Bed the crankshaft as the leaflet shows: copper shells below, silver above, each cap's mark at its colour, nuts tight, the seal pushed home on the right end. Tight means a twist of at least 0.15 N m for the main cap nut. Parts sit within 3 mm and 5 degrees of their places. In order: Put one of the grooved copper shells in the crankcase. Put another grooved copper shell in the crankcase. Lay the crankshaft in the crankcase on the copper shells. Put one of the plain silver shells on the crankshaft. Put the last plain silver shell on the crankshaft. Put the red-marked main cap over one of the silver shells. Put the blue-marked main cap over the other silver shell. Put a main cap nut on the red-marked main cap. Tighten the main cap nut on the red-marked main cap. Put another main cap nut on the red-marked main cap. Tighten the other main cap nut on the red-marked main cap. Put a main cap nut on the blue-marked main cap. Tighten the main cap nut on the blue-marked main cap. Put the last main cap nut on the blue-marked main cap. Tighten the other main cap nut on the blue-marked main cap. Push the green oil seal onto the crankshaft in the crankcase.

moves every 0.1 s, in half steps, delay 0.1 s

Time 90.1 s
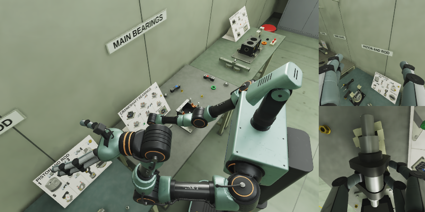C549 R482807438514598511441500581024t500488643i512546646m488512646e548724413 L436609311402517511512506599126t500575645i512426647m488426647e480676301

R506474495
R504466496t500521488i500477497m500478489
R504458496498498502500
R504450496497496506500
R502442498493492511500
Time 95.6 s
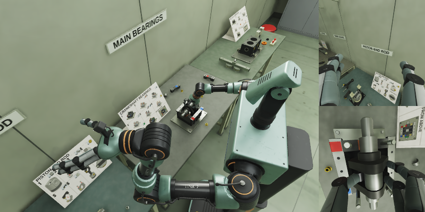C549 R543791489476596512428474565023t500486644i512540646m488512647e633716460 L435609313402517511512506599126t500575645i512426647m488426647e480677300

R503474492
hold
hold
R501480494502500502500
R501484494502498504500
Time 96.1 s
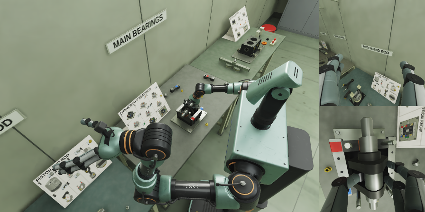C549 R543791489476596512428474565023t500486644i512540646m488512647e633716460 L436609312402517511512506599126t500575645i512426647m488426647e480676300

R501486492502498504500
R501486492500498504500
R503486492
R503488494502500500500
R503486492
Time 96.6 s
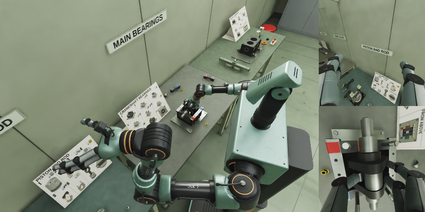C549 R542794489473596511428472564023t500486644i512540646m488512647e633717458 L436609313402517511512506599126t500575645i512426647m488426647e480676300

R503486494
R503486494
R503486494
R503486492
R505488491
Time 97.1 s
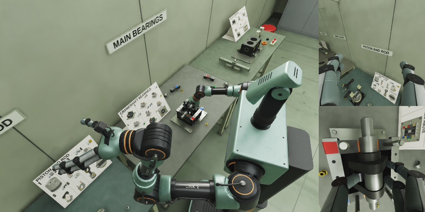C549 R542796489473595512429472564023t500486644i512540646m488512647e632720456 L436609312402517511512506599126t500575645i512426647m488426647e480676300

R503492494
R503496494
R505498491
R507500491
R507500491
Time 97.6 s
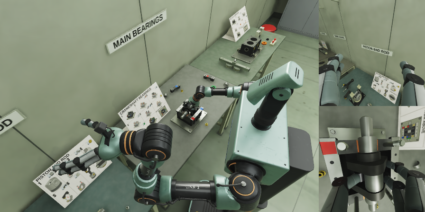C549 R542797489472595513429470564019t500488643i512539646m488510646e632721456 L436609312402517511512506599126t500575645i512426647m488426647e480677301

hold
hold
R504478496502500500500m500482491
hold
hold
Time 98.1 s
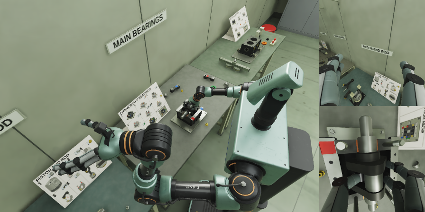C549 R542797489471595513429470563019t500488643i512538646m488510646e632721456 L436609312402517511512506599126t500575645i512426647m488426647e480677301

hold
R505476491
hold
hold
hold
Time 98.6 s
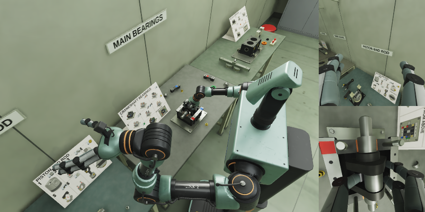C549 R542797489471595513429470563019t500488643i512537646m488510646e632720456 L436609313402517511512506599126t500575645i512426647m488426647e480677301

hold
R505476491
hold
hold
hold
R503494494500500500500t500519490i500487499m500484492
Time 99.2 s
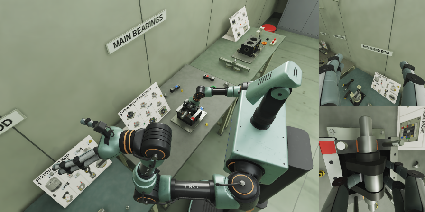C549 R542796489471595513429470563019t500487643i512537646m488510646e633720456 L436609313402517511512506599126t500575645i512426647m488426647e480676300

Rt500508497i500495500m500493497
Rt500499500i500501500m500501500
Rt500498500i500502500m500502500
Rt500497500i500503500m500503500
Rt500498499i500505500m500502499
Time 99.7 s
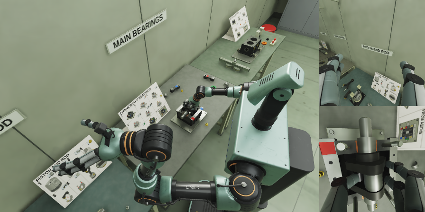C549 R541796489470595513429469563025t500484644i512539646m488514647e632720456 L436609312402517511512506599126t500575645i512426647m488426647e480677301

Rt500485500i500510500m500516499
Rt500472501i500517501m500529499
Rt500461499i500521500m500535498
Rt500466498i500514500m500521500
Rt500476496i500504499m500509500
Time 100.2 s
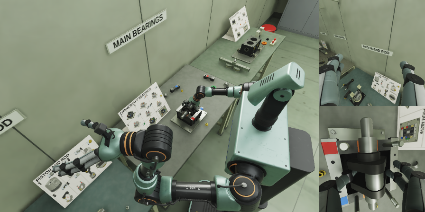C549 R542796489471595513429470563084t500451645i512559647m488545646e632720456 L436609311402517511512506599126t500575645i512426647m488426647e480677301

Rt500485497i500497500m500501501
Rt500488498i500495500
Rt500491499i500494500m500499500
Rt500493500i500494500
Rt500494500i500493500
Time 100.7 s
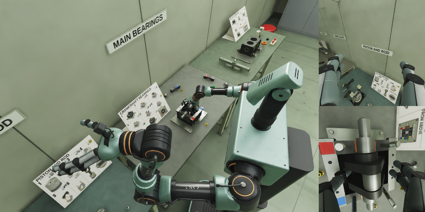C549 R541795489471595513428469563091t500444644i512556646m488548647e632720456 L436609312402517511512506599126t500575645i512426647m488426647e480677301

Rt500494500i500493500
Rt500495500
Rt500496500
Rt500496500
Rt500497500 L504498496
R509498491498502498500t500498500
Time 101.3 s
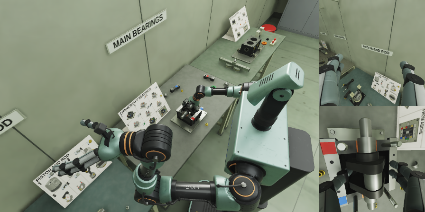C549 R542795489471595513428470563084t500447645i512548646m488548646e632720456 L436609312402517511512506599126t500575645i512426647m488426647e480677301

R515494489498502496500t500498500
R517474490498502496500t500498500
R515450492497500494500
R512444497492500485500
R504448502488500477500t500502500
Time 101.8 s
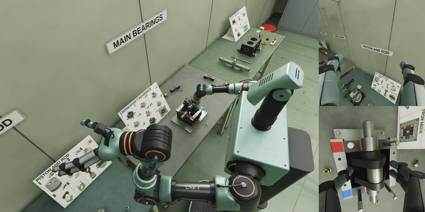C549 R544790488474596512428473564084t500447645i512548646m488548646e634714461 L436609312402517511512506599126t500575645i512426647m488426647e480677301

R496454504487498473500t500504500
R495458507489498471500
R496466504490500477500
R498474500492500483500
R502482498
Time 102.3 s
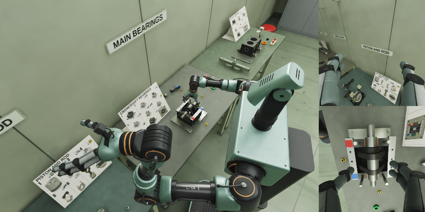C549 R544779489496600501424497565081t500450645i512548646m488548646e622717463 L436609312402517511512506599126t500575645i512426647m488426647e480677301

R502490498500498496500
hold
R502500500500500500500
R502500500t500502500i500497500m500497500
R517500508500488500500t500510500i500489500m500489500
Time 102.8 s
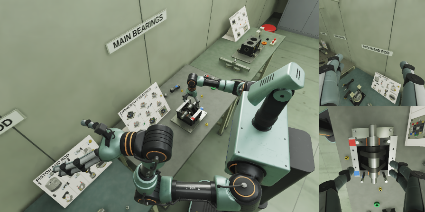C549 R544777489501600499423501564080t500450645i512548646m488548646e619719463 L436609311402517511512506599126t500575645i512426647m488426647e480677301

R536500523500470500500t500511500i500488500m500488500
R558502539496450498500t500509500i500488500m500488500
R575502551491434493500t500510500i500488500m500488500
R584504558485428489500t500511500i500488500m500489500
R580504559481428488500t500511500i500495500m500495500
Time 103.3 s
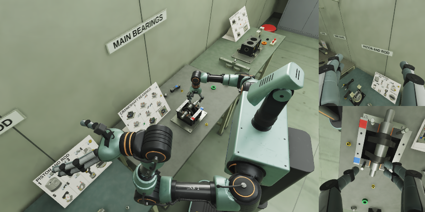C549 R555778497504600497406505534053t500463646i512533647m488533647e626708469 L436609311402517511512506599126t500575645i512426647m488426647e480677301

R580506557483428492500t500505500i500495500m500496500
R580510555486428499500i500498500m500498500
R577526549488428505500t500507498i500493499m500493499
R571546545491426507500t500502500i500499500m500499500
R562564538497426512500
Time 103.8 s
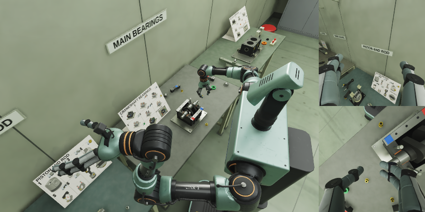C549 R577782513514598489406509467034t500474645i512525646m488525646e629699473 L436609312402517511512506599126t500575645i512426647m488426647e480677301

R553576531504426520500
R545580524508428521500
R536576519510434519500
R527560513509446513500
R521546510507460507500
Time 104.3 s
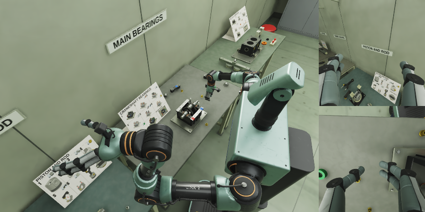C549 R590802522503600497445499416033t500474646i512525646m488525646e631706468 L436609312402517511512506599126t500575645i512426647m488426647e480677301

R511524507502476504500
R504506502
hold
hold
hold
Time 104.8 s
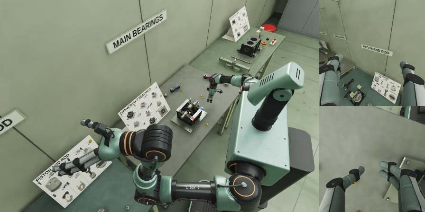C549 R592809524500600499463499407033t500474646i512525646m488525646e630710466 L436609312402517511512506599126t500575645i512426647m488426647e480677301

hold
R500496496
R497496494
hold
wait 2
B499496500
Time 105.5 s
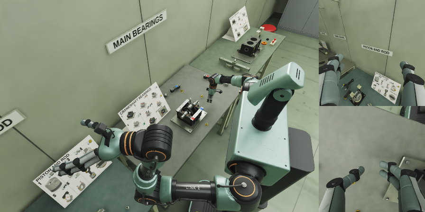C549 R592809523500600500463499407033t500474646i512525646m488525646e630710466 L436609312402517511512506599126t500575645i512426647m488426647e480677301

B495487500
B491476500
R506502503500500500500 B487466500
B484457499
B482450499
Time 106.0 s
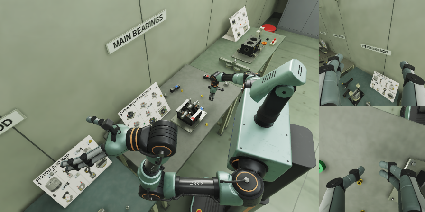C549 R598808529500600500463500407033t500474646i512525646m488525646e637710473 L441610317402517511512505599126t500575645i512426647m488426647e487676308

B479443499
B478440499
B477439499
R502498498 B477439500
B478440500
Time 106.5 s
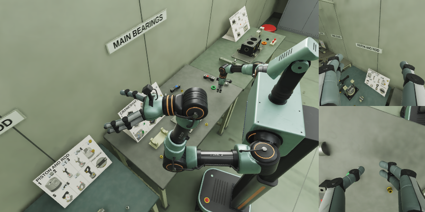C549 R621809555500600500462500407033t500474646i512525646m488525646e659710497 L464609344402517511512506599126t500575645i512426647m488426647e508677333

B480444499
B482450499
B484458499
B487466499
B492477500
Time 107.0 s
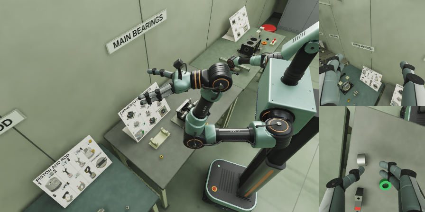C549 R642809578500600499462499408033t500474646i512525646m488525646e680710520 L485608368402517511512506599126t500575645i512426647m488426647e529677356

B496487500
hold
hold
hold
hold
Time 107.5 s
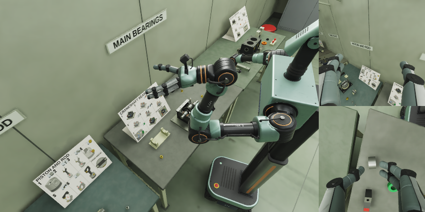C549 R646809583500600500462500408033t500474646i512525646m488525646e684710526 L489609372402517511512506599126t500575645i512426647m488426647e533677361

hold
hold
hold
hold
hold
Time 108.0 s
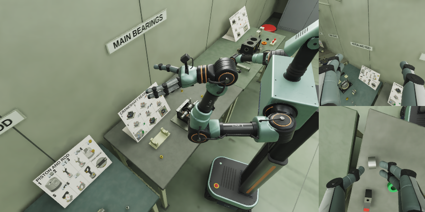C549 R647809583500600500462500408033t500474646i512525646m488525646e684710525 L490608373402517512513506599126t500575645i512426647m488426647e533677362

hold
R496510498510498497500
R490524501518494494500
R488532501516494494500
R490534501512496495500
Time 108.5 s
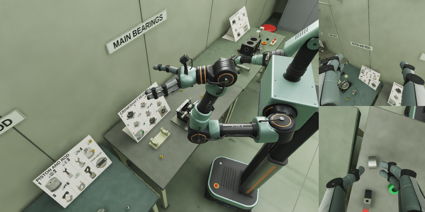C549 R645812583502600506464506407033t500474646i512525646m488525646e684712524 L489609372402517511513506599126t500575645i512426647m488426647e533677362

R494532499 L502498496
R498526496504500500500
R500520498
R502514498
hold
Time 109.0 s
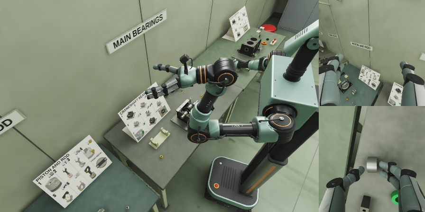C549 R644820584504599512466512407033t500474646i512525646m488525646e678720520 L489609373402517511513506599126t500575645i512426647m488426647e533676362

hold
hold
hold
Rt500504500i500496500m500496500
R502498498t500505500i500495500m500495500
Rt500505500m500495500
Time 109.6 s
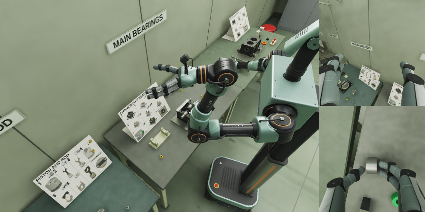C549 R644821584504599512466513407030t500476646i512523646m488523647e677720520 L489609373402517511513506599126t500575645i512426647m488426647e533676362

Rt500505500i500495500m500495500
Rt500505500i500495500m500495500
Rt500501500i500499500m500495500
Rt500503498i500498499m500498499
Rt500507497i500496498m500496498
Rt500510497i500494498m500495498
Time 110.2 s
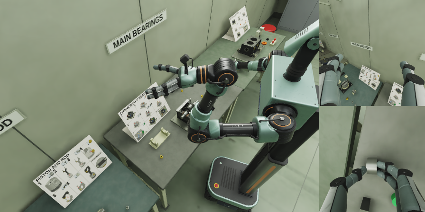C549 R644821584504599512466513407022t500480646i512519647m488518647e677720520 L489609372402517511513506599126t500575645i512426647m488426647e533676362

Rt500509497m500494498
Ri500494498
hold
hold
R500490498
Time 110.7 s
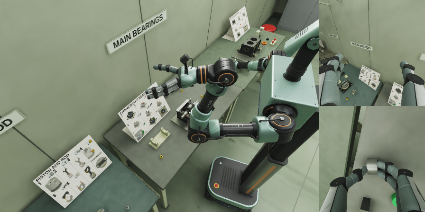C549 R644821584504599512466513407020t500482645i512519646m488519647e677720520 L489609373402517511513506599126t500575645i512426647m488426647e533676362

R500484496
R495478494
R485476487500502500500
R461468468502506500500
R435462448506512497500
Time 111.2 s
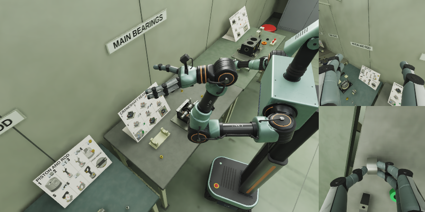C549 R642818583504599512465513407020t500482645i512519646m488519647e680718520 L489609373402517511513506599126t500575645i512426647m488426647e533676362

R422462439506516497500
R416462438506516497500
R416460438506516495500
R418460438508516495500
R418462438508518497500
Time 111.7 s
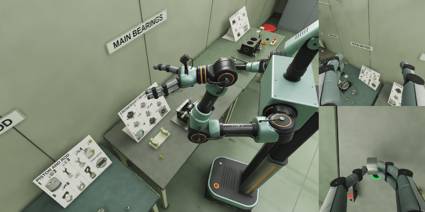C549 R621808568509598516454519413020t500482645i512519646m488519647e678723516 L489609372402517511512506599126t500575645i512426647m488426647e533676362

R415462436506518497500
R418460438506516495500
R420462437506516495500
R416462438506516495500
R416462438505516493500
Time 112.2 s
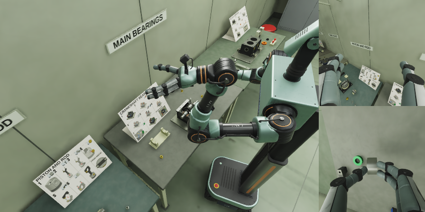C549 R599798552515597520441526423020t500482645i512519646m488519647e662735505 L489609372402517511512506599126t500575645i512426647m488426647e533676362

R418460438505516493500
R420462437506516495500
R418462438506516495500
R420462439505516493500
R418460440505516493500
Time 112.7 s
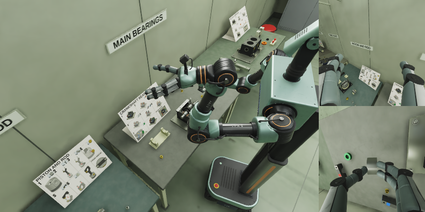C549 R576788535524595522432532435020t500482645i512519646m488519647e635739490 L489609372402517511512506599126t500575645i512426647m488426647e533676362

R418462440506516495500
R422464443506516495500
R433468448504514496500
R446472457502510496500
R461478470502508498500
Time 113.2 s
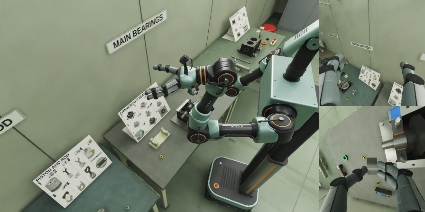C549 R554778520532592523425539447020t500482645i512519646m488519647e611731479 L489609372402517511513506599126t500575645i512426647m488426647e533676362

R482488484
hold
R504498500
hold
hold
